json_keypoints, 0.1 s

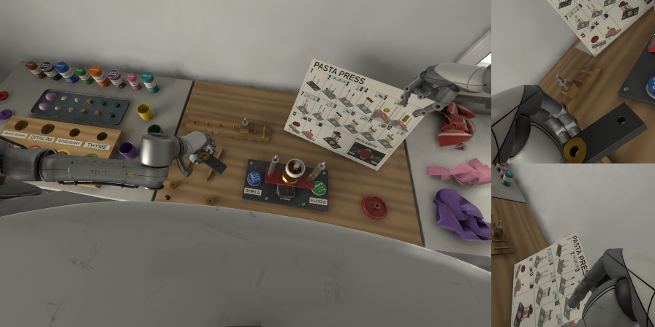R 529 -368 1155, 1 0 -100, 82 58 1, 14, tips 15 30 134, 17 72 136, 7 47 80, -11 44 72. L 412 204 917, 1 0 -100, -88 47 0, 32, tips 15 -27 134, 26 -75 135, 8 -75 135, -11 -44 62. Base. Head 9 66. Camera 113 9 1582, 40 6 -91, 15 -99 0
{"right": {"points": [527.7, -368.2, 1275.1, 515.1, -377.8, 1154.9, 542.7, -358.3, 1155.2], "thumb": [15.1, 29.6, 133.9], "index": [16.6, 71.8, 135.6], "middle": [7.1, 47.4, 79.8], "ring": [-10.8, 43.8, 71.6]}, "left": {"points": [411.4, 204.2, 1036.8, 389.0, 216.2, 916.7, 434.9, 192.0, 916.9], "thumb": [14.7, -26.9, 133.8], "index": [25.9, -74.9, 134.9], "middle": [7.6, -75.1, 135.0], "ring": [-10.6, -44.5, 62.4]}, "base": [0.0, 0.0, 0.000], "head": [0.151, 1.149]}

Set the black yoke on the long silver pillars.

{"right": {"points": [527.5, -368.4, 1274.9, 514.8, -377.9, 1154.7, 542.5, -358.3, 1155.0], "thumb": [15.3, 29.5, 134.0], "index": [17.0, 72.1, 135.6], "middle": [7.1, 47.4, 80.0], "ring": [-10.8, 43.8, 71.7]}, "left": {"points": [423.2, 175.2, 1071.0, 409.0, 186.5, 951.0, 438.4, 163.6, 951.1], "thumb": [18.3, -59.8, 121.2], "index": [23.6, -57.5, 129.9], "middle": [6.4, -57.4, 128.1], "ring": [-10.6, -44.7, 61.3]}, "base": [0.1, 0.0, 0.000]}
